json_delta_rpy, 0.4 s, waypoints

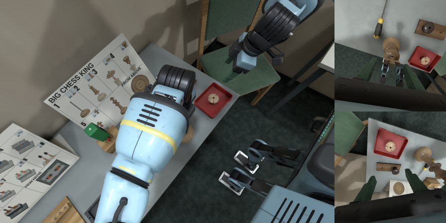R 414 -75 251, 30 17 -94, -46 89 1, 72. L 435 166 248, 0 0 -100, 11 -99 0, 66. Base. Camera 297 295 762, 33 -21 -92, -75 -65 -12

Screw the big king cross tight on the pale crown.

{"right": {"position": {"x": -0.1, "y": 0.2, "z": 0.2}}, "left": {"position": {"x": 6.0, "y": 55.9, "z": 47.9}}, "base": {"forward": 0.0, "left": -0.1, "turn_left": 0.0}}
